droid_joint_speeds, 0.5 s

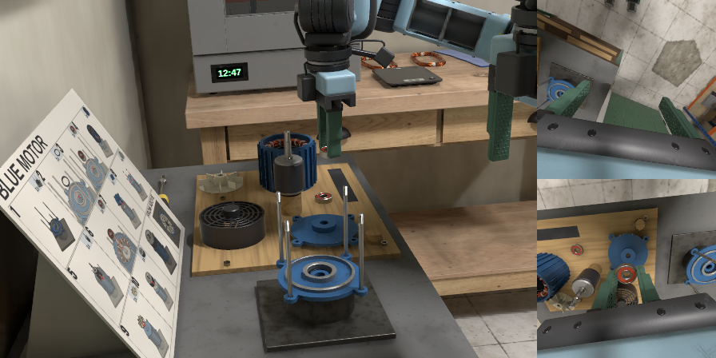R joints 143 49 -100 105 107 -94 60, 488 -250 163, 0 -1 -100, 7 100 -1, 31. L joints 142 36 -82 107 115 -105 76, 430 144 251, 0 0 -100, 0 100 0, 110. Torso joints 380. Base. Camera 837 624 479, -25 -90 -36, -95 29 -6

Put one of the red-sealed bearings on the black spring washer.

[0.04, -0.68, 0.04, -0.65, 0.15, -0.03, 0.18, 0.76, 0.00, 0.00, 0.00, 0.00, 0.00, 0.00, 0.00, 0.00, -0.001, 0.000, 0.000, 0.000]
